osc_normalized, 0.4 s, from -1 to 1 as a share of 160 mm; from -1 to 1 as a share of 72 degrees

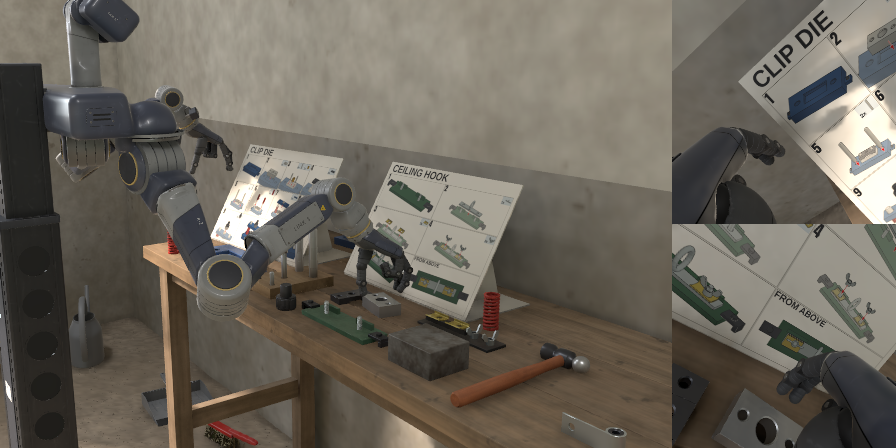R 492 -399 51, 0 0 -100, 98 -21 0, 64, tips 15 7 124, 24 86 126, 6 86 125, -10 40 66, -21 39 60. L 502 419 201, 0 0 -100, -100 0 0, 96, tips 15 12 123, 23 -106 124, 6 -106 125, -10 -40 66, -22 -39 60. Base. Camera -437 -1570 526, 56 80 -22, 82 -57 0

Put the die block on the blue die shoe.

[0.002, 0.001, -0.131, 0.000, 0.000, 0.000, -0.35, 0.000, 0.000, 0.000, 0.000, 0.000, 0.000, 0.000, 0.000, 0.000, 0.000, 0.000, 0.000, 0.000, 0.000, 0.000, 0.000, 0.000, 0.000, 0.000, 0.000, 0.000, -1.00, 0.000, 0.000, 0.000, 0.000, 0.000, 0.000, 0.000, 0.000, 0.000, 0.000, 0.000, 0.000, 0.000, 0.000, 0.000, 0.000, 0.000, 0.000]
